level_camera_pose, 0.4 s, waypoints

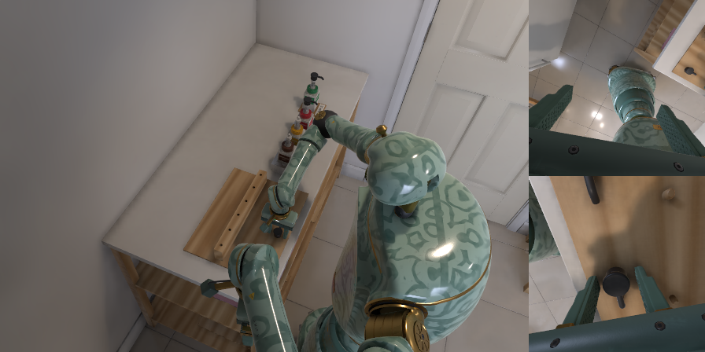R 82 1267 784, 0 100 0, -92 0 38, 47. L 2 884 348, 0 100 0, 15 0 99, 110. Base. Camera 1292, 2 77 63, 100 -3 0
R521817446500600500408500538047 L500721337500600500515500599110 B500500500

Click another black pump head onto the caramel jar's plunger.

L501721337
